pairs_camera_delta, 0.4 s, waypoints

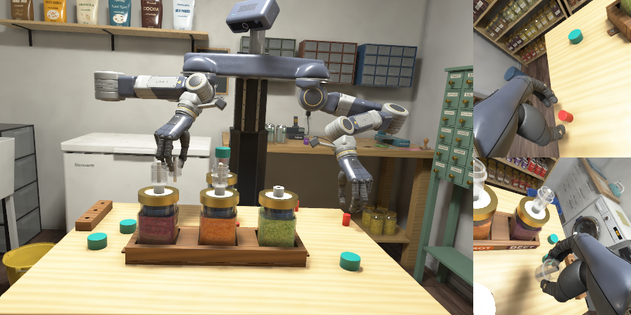R -168 21 872, -5 98 20, -56 14 -82, 27, tips 15 24 124, 24 67 125, 7 67 125, -10 42 56, -22 42 51. L 329 138 945, -6 98 20, -28 -21 94, 40, tips 15 -19 124, 23 -74 126, 6 -75 125, -10 -40 66, -21 -39 59. Base. Camera 1187, 5 -98 -19

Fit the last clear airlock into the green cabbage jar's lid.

R: position x=+89 y=-15 z=-44 rotation rx=+0.6 ry=-14.8 rz=-3.3 grip=-15 thumb thumb_x=+3 thumb_y=+30 thumb_z=-10 index index_x=-2 index_y=-14 index_z=-4 middle middle_x=-1 middle_y=-15 middle_z=-6 ring ring_x=+0 ring_y=+0 ring_z=+0 little little_x=+1 little_y=-1 little_z=+1 | L: position x=+0 y=+0 z=+0 grip=+1 thumb thumb_x=+0 thumb_y=+0 thumb_z=+0 index index_x=+0 index_y=+0 index_z=+0 middle middle_x=+0 middle_y=+0 middle_z=+0 ring ring_x=+0 ring_y=+0 ring_z=+0 little little_x=+0 little_y=+0 little_z=+0 | base forward=+0 left=+0 turn_left=+0.0
